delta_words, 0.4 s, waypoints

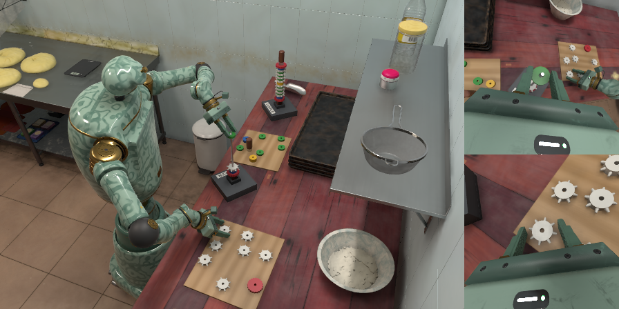R -88 1292 1008, 67 70 24, 34 -1 -94, 62. L -49 1006 1286, 55 69 -47, -59 -8 -80, 34. Base. Camera 2120, -3 66 75, 100 4 0

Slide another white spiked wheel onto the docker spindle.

R right 0 close 28 L down 8 near 1 tipaway 1 tipright 1 close 3 B500500500
